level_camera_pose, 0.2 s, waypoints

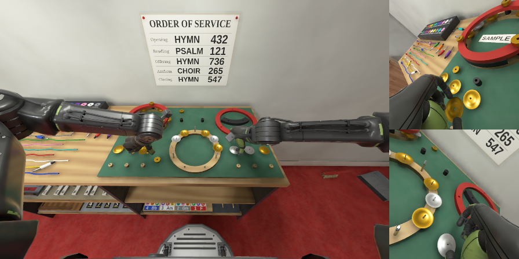R 178 468 353, -1 100 0, -14 0 99, 30, tips 15 16 107, 16 78 107, 6 44 74, -10 40 66, -22 39 59. L -213 454 318, -2 100 -1, 89 1 -45, 23, tips 17 -21 107, 17 -73 108, 6 -45 64, -10 -42 58, -22 -41 52. Base. Head 0 46. Camera 515, 0 72 70, 100 0 0
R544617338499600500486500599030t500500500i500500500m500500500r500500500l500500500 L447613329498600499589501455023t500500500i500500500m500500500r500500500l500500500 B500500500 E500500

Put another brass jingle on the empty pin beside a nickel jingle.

R546618338499600500481500598031l501500499 L459614334499600499590500457008t500496499i500504499l500500501
